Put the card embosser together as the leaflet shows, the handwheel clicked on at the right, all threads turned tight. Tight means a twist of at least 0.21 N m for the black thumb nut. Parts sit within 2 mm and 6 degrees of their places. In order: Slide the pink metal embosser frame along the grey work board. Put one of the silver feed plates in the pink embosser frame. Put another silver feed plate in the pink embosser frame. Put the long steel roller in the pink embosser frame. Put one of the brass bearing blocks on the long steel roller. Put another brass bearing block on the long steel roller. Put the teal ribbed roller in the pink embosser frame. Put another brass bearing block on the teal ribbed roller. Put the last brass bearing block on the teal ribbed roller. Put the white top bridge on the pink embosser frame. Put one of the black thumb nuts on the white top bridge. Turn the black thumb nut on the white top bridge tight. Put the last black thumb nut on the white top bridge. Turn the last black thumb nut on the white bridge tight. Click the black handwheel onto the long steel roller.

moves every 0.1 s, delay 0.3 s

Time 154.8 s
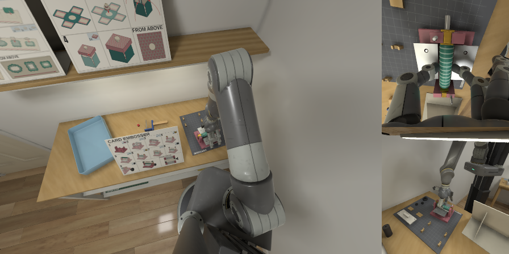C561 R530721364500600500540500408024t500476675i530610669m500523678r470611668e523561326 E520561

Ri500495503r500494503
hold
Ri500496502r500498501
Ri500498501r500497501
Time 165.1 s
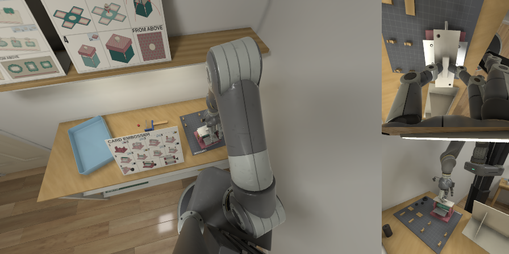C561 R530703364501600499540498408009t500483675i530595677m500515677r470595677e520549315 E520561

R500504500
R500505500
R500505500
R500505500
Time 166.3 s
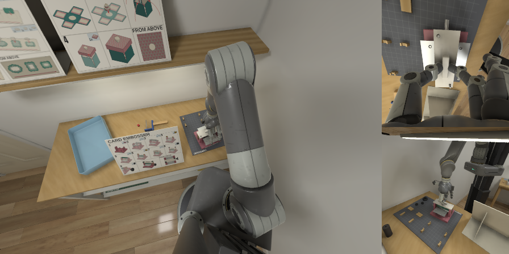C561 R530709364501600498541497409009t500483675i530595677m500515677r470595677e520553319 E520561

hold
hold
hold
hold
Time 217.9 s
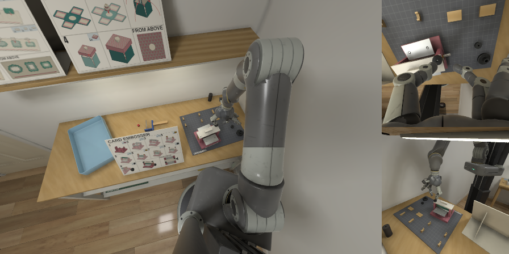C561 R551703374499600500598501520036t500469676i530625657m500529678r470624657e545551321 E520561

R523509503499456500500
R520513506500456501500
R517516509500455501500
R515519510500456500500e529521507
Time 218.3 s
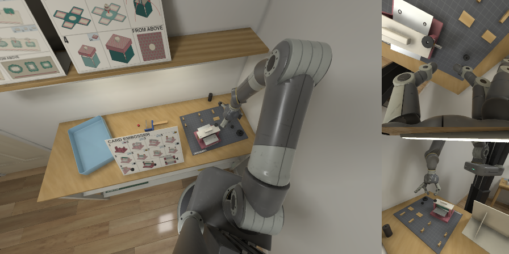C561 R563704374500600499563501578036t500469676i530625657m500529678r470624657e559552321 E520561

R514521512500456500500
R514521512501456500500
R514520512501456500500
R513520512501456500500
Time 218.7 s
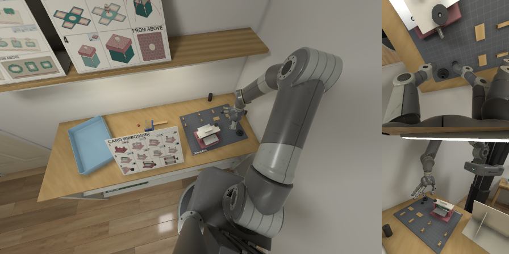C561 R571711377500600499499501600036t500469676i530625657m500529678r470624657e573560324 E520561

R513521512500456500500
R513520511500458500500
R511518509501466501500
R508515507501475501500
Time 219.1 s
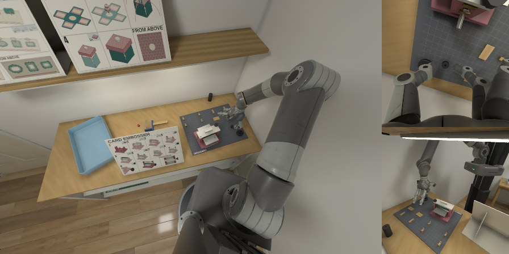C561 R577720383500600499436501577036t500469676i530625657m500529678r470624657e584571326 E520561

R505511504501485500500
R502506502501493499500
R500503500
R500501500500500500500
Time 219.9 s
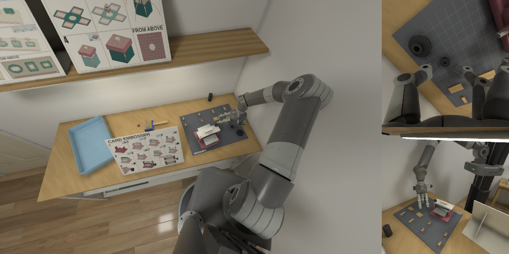C561 R582731387500600499404500527036t500469676i530625657m500529678r470624657e591583328 E520561

R500504499
R501509498t500504499i500499501m500495499r500499501
R501512498501500500500t500501500i500500499m500500501r500500499
R500512499t500505499i500499501m500494499r500499501
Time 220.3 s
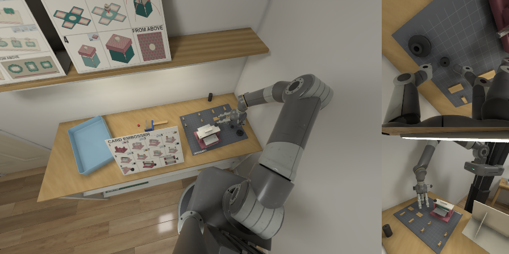C561 R582731387500600499404501527036t500469676i530625657m500529678r470624657e591584328 E520561

R500508499t500502501i500501499m500498501r500501499
R500504500t500504500m500495500
Rt500504501m500496501
Rt500505500m500495500
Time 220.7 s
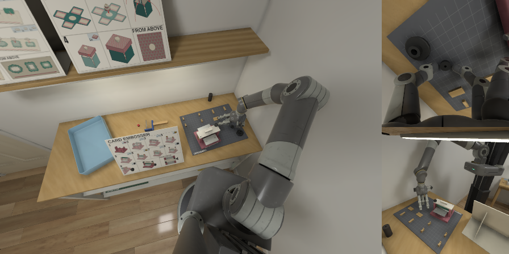C561 R582735387500600500404500527033t500471675i530622659m500527678r470624658e591586329 E520561

Rt500501500m500497499
Rt500507497i500499500m500487495r500499500
Rt500513495i500496504m500478491r500496503
Rt500517493i500492506m500475489r500493506
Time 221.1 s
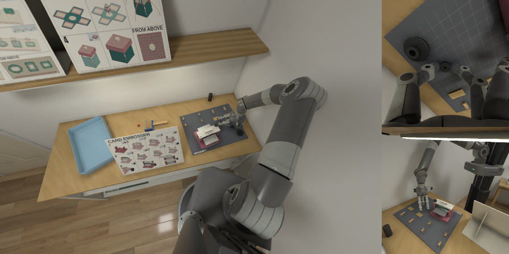C561 R582736387500600500404500527025t500474676i530623659m500523679r470622659e591587330 E520561

R500499500i500492506r500494505
R500495500t500517494i500492506m500475490r500495503
R500488500500498500500i500492505r500495503
R501478500500493500500i500492505r500496503
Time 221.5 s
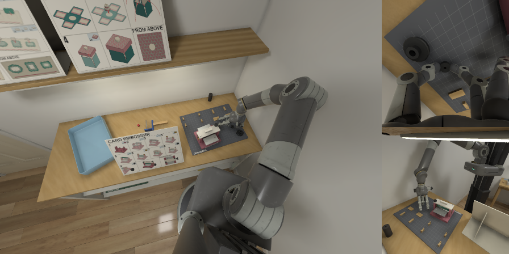C561 R582736387500600500404500527021t500476675i530616664m500520677r470614666e591587330 E520561

R501467500500489500500t500515494m500475489r500493504
R500458499500484501500i500494504m500474489
R499452499500479500500i500494503r500498501
R496451498500476500500i500496502r500496502
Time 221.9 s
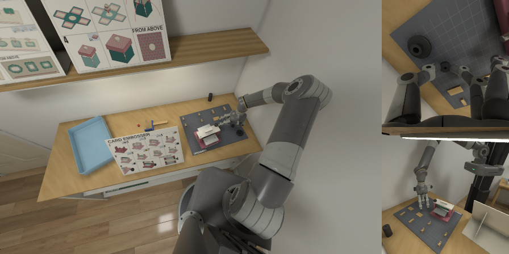C561 R582729386500600500402500520020t500477675i530606671m500521678r470609669e592580326 E520561

R491455496499476500500
R482465491499476500500i500497501
R472477486499475500500r500497501
R462488481499475500500
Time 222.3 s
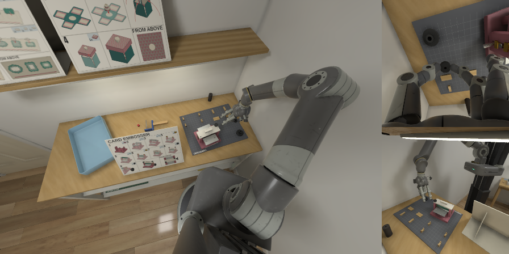C561 R581708386500600501401500487020t500477675i530600674m500521678r470603673e593566317 E520561

R455496478500476501500i500497501r500497501e491489497
R453500476500476501500r500496502e489491499
R452500475500476500500e486492502
R451499475500476500500e484492503
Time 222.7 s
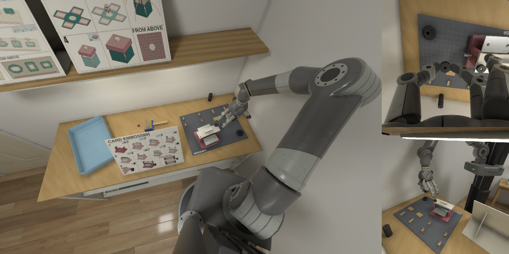C561 R570700380500600501410501456020t500477675i530597675m500521678r470599675e590560314 E520561

R451500475499476500500
R452500475499476501500
R453500476500476501500
R454501476500476501500
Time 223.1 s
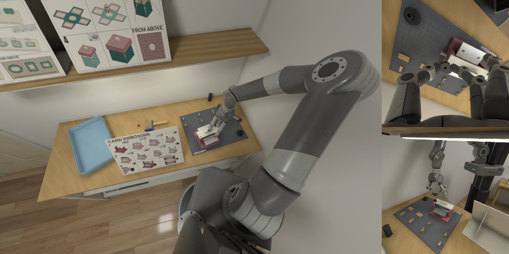C561 R549700369500600501433501426020t500477675i530595676m500521678r470595676e584556315 E520561

R457502477500478500500
R465505482500483500500
R475508487499488501500
R486509493499493501500
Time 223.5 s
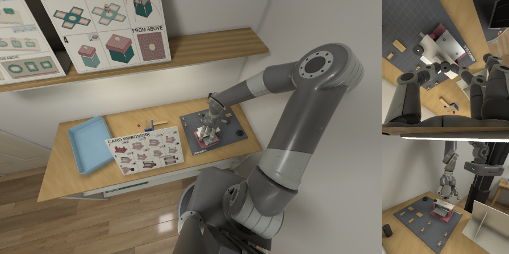C561 R528700359499600501465500406020t500477675i530595676m500521678r470595677e575554318 E520561

R495509497
R499506499
hold
hold
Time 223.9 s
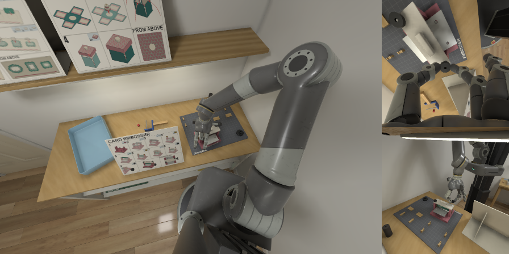C561 R516703353499600500484500401020t500477675i530595676m500521678r470595677e568555321 E520561

R500500500500499500500
hold
hold
hold
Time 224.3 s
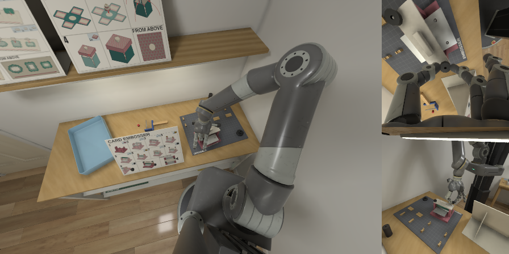C561 R516705352499600500484500401020t500477675i530595676m500521678r470595677e568556322 E520561

R501502501500501500500
R501504501
R500505501
R500505500
R500505500
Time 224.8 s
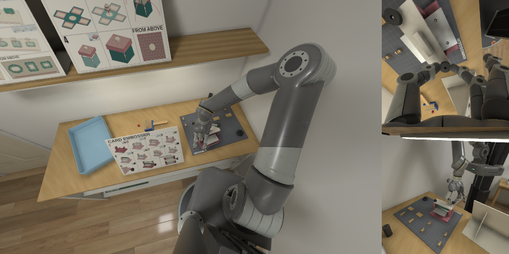C561 R516705353499600500484500401020t500477675i530595676m500521678r470595677e568557323 E520561

R501505500499501500500
R501504500
R500504500500500500500
hold
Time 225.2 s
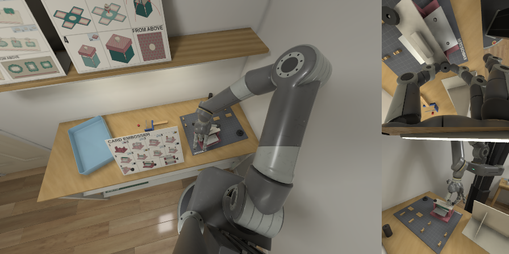C561 R516708353499600499484499401020t500477675i530595676m500521678r470595677e567559325 E520561

R500500500
hold
hold
hold
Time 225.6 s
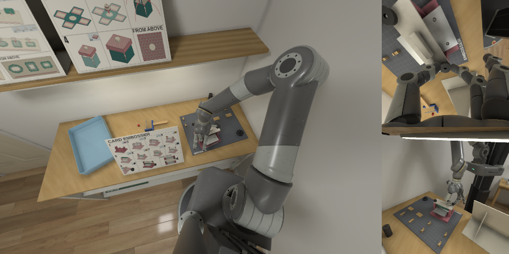C561 R516709353499600499484499401020t500477675i530595676m500521677r470595677e567559325 E520561

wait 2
R501500500500522500500e484491497
R501499500500544500500
R500499500499552500500
R501500500499553500500
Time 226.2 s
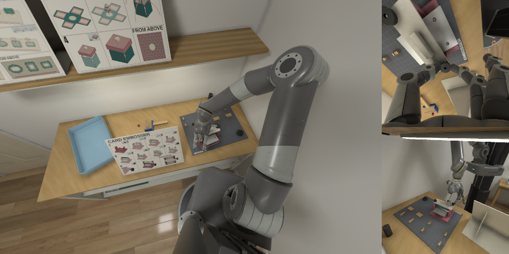C561 R516709353499600499479499402020t500477675i530595676m500520677r470595677e567559325 E520561

R501500500499553499500
R501499500499553499500
R501500500499554499500
R501500500500555499500
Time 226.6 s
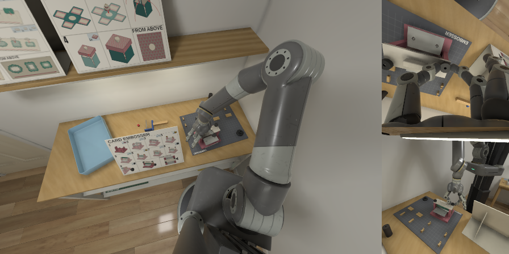C561 R515708352498600499416498446020t500477675i530595676m500520677r470595677e559555323 E520561

R501499500500555499500
R501499500499554500500
R502500500499554500500
R502500500499555499500
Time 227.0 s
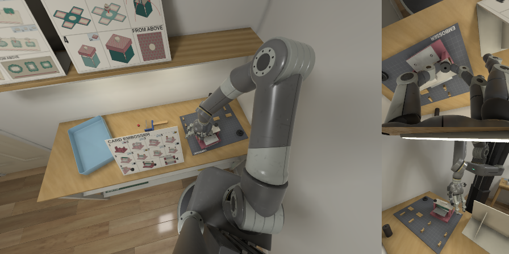C561 R516708353499600500407499537020t500477675i530595676m500520678r470595677e548551321 E520561

R501500500499554499500
R501500500499554499500
R502499499499554500500
R501500499499553500500t500513496m500478491
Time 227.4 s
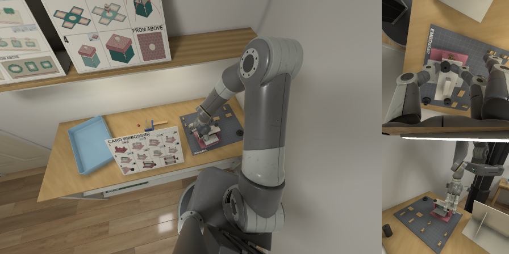C561 R516708353498600500465500594020t500477675i530595676m500520677r470595677e540549319 E520561

R501500499499535499500t500505499m500490497
Rt500499500m500501500
R501500499t500499499m500502500
R501500499500497500500t500497499m500503500
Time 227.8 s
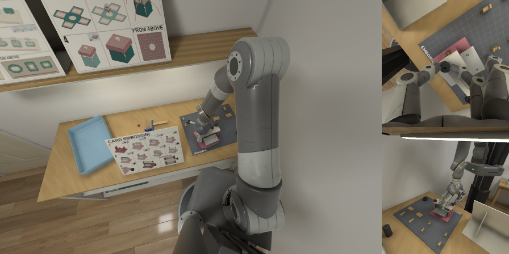C561 R516708353498600500533501594020t500476675i530595676m500520677r470595677e534548318 E520561

R500500500500481501500t500497500m500504500
R500500500500460501500t500494500i500512494m500506500r500512493
R501499500501448500500t500496501i500520489r500517491
R500498500501446500500i500520488r500523485
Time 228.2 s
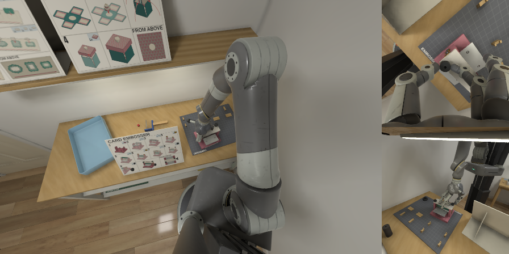C561 R516708353498600499526501597027t500473675i530595676m500524678r470595677e534548318 E520561

R500497499501446500500i500516489r500517488
R500496500501446501500i500511491r500513490
R500496500500446501500i500508493
R501496500500446500500i500505496r500504497
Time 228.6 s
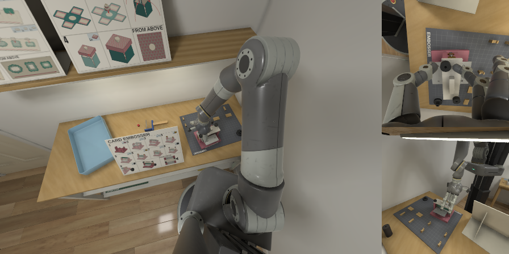C561 R516708353499600500456500590035t500469676i530614666m500528678r470614666e539549319 E520561

R500498501501446500500r500501499
R500500501501446500500i500501499
R501500500501446500500
R501500500500446501500r500502498
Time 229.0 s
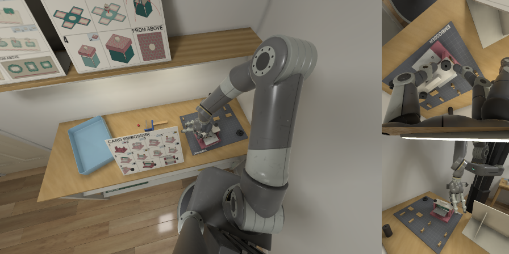C561 R516706353499600499404499527036t500469676i530624657m500529678r470624657e549549320 E520561

R500501500500447501500i500504496
R500503500501448500500i500505496
R496504505502447501500t500499500r500503497
R491506508501447502500
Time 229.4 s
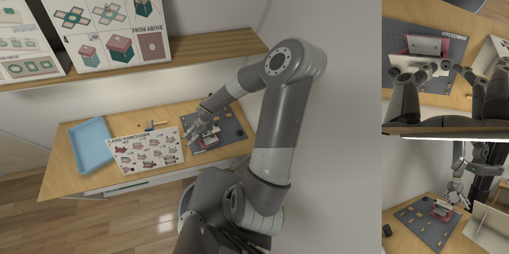C561 R517706352499600498421498439036t500469676i530620661m500529678r470622659e559553322 E520561

R498507501500462500500i500501499
R502502499501483501500
hold
hold
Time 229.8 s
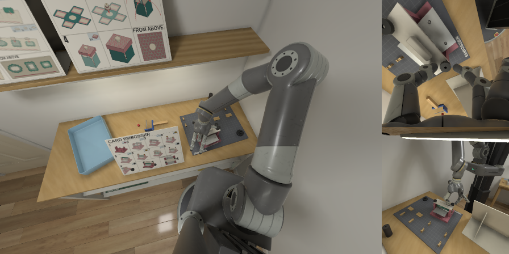C561 R516708352499600499476499403036t500469675i530625657m500529678r470622659e564556323 E520561

hold
hold
hold
R500499499
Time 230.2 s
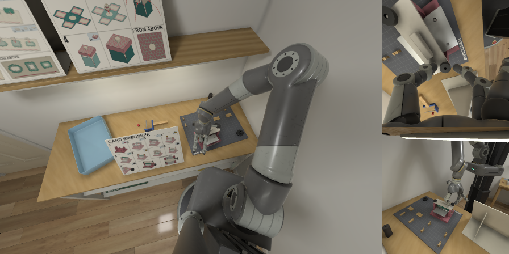C561 R516708353498600500484499401036t500469675i530625657m500529678r470622659e565557324 E520561

hold
hold
Rr500503497
Rt500508500m500491500
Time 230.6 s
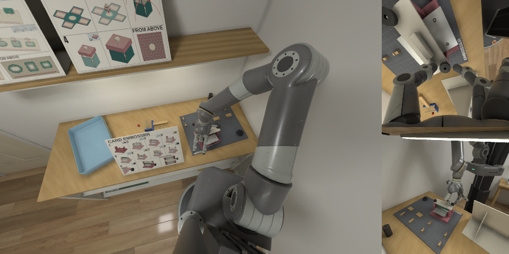C561 R516708352498600500484499401036t500469675i530625657m500529678r470622659e565557324 E520561

R499500501t500502500i500499501m500497500r500502498
R499500501500501500500t500507498i500496503m500489497r500500499
Rt500504500i500499500m500495500r500503497
R500500500500501500500i500501499m500501501
R500500500500505500500t500501500i500502498m500497499
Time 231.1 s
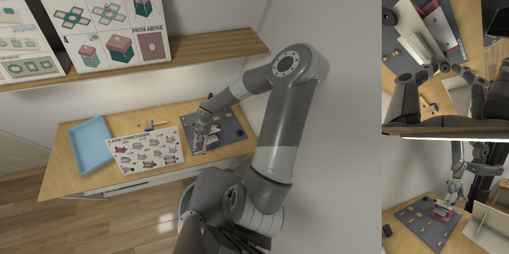C561 R516708353498600500484499401028t500472676i530625657m500524678r470621660e565557324 E520561

R500500500499522499500t500506498i500497503m500486495r500502498
R500500499499540499500t500512495i500493506m500476490r500497502
R500500500499549500500t500514495i500492506m500476490r500494505
R500500501499551500500t500515495i500492506m500476490r500494505e489494498
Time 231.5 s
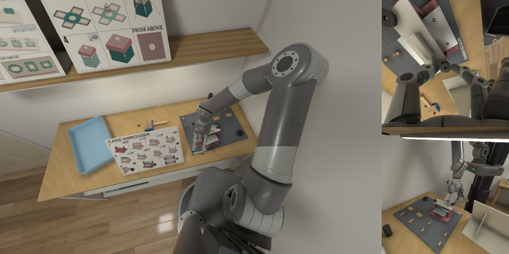C561 R516708353498600499475499403025t500475675i530624657m500523678r470620661e563557324 E520561

R500499501499552499500i500492506r500496503
R501499501500554499500i500492505r500496502
R501500501500554499500i500492505r500497502
R501499501499554500500i500492505r500498501
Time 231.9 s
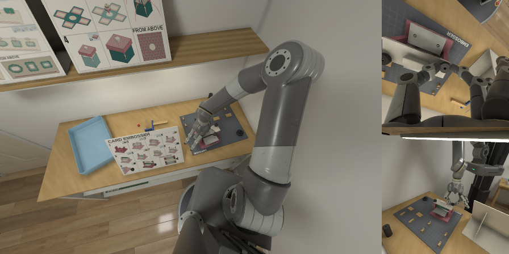C561 R515708353498600499416498446020t500477675i530615664m500520677r470612667e557554323 E520561

R501499501499555500500i500492505r500495503
R502500500499555499500i500492505
R502500500499554499500i500491504r500495503
R502500500499554499500
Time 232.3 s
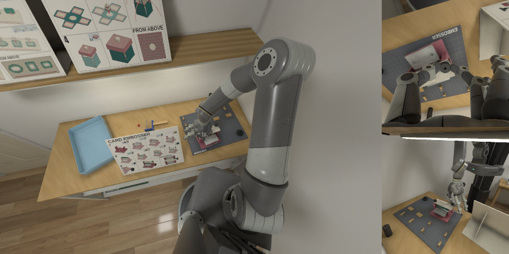C561 R516708353498600499401499516020t500477675i530607670m500520677r470609670e551552322 E520561

R502500500499554500500i500495502r500497502
R502500499499555500500
R503500499499555499500
R503500499499553499500t500512496m500479492r500500499
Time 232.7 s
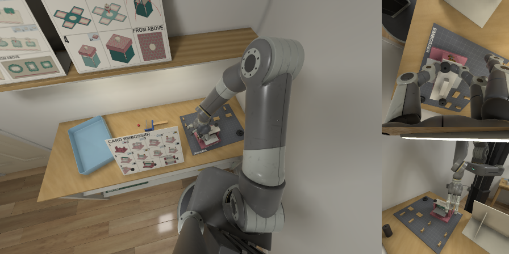C561 R515709353498600499455500589020t500477675i530596676m500520677r470603673e540549320 E520561

R502500498499535499500t500505498m500491497r500501500
R502500498t500499500m500501500
Rt500498500i500501500m500502500
R502500498500498500500t500497500m500503500r500499500
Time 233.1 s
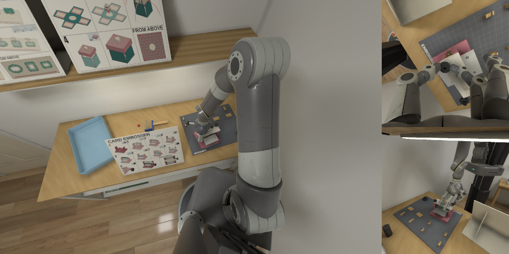C561 R515708353498600500526501596020t500477675i530594676m500520677r470601674e534548318 E520561

R501500499500481500500t500496500m500503500
R500500499500459500500t500495500i500512494m500505500r500504497
R501499500501448501500i500517491m500505500r500515490e522502505
R501498499501446501500i500517490r500526482
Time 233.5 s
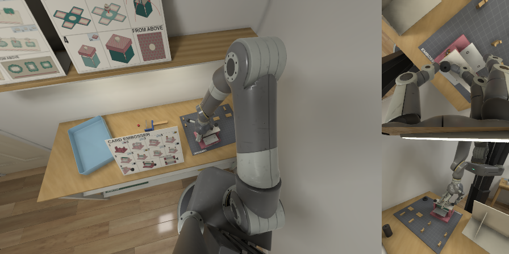C561 R516708353499600499536501593025t500474675i530595676m500523677r470601675e532548318 E520561

R501497499501446500500i500514490
R500496500501446500500t500499501i500511492m500501501r500515488
R499496501500446500500i500510492r500508493
R500497500500446500500i500507494
